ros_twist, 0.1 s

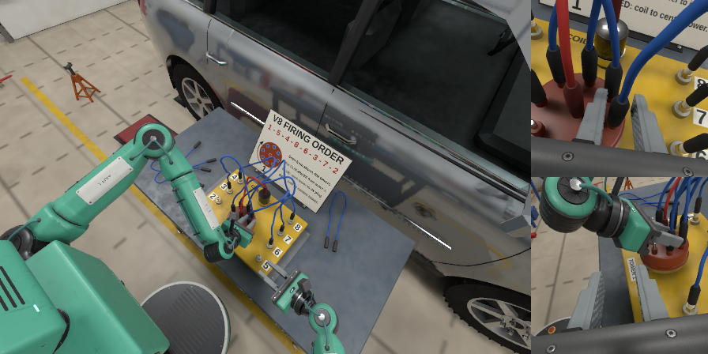R 447 -221 249, 5 94 -34, 100 -5 1, 30. L 559 -48 152, 81 12 -57, 15 -99 0, 24. Base. Camera 305 -279 1023, 43 30 -85, 64 -76 6

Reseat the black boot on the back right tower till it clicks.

right_twist: {linear: {x: 0.000, y: 0.000, z: 0.000}, angular: {x: 0.00, y: 0.00, z: 0.00}}
right_gripper: {position: 0.030}
left_twist: {linear: {x: 0.025, y: 0.005, z: 0.017}, angular: {x: -0.03, y: 0.29, z: 0.57}}
left_gripper: {position: 0.024}
cmd_vel: {linear: {x: 0.000, y: 0.000}, angular: {z: 0.00}}
